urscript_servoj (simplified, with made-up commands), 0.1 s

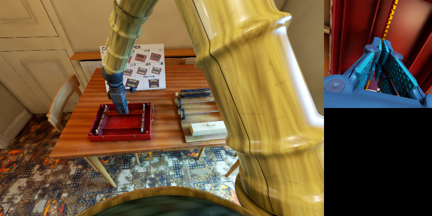R joints 140 -14 27 101 -11 -38 -46, 673 120 842, 0 0 -100, -99 11 0, 2. Torso joints 520. Base. Head -8 44. Camera 131 -12 1371, 71 -11 -70, -15 -99 0
servoj([2.4467, -0.2515, 0.4688, 1.7637, -0.1860, -0.6615, -0.8003])
rq_move(250)
set_torso([0.520])
set_base([0.000, 0.000, 0.0000])
set_head([-0.1482, 0.7761])

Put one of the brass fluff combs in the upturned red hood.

servoj([2.4340, -0.2581, 0.4641, 1.7659, -0.1878, -0.6449, -0.7969])
rq_move(255)
set_base([0.000, 0.000, 0.0005])
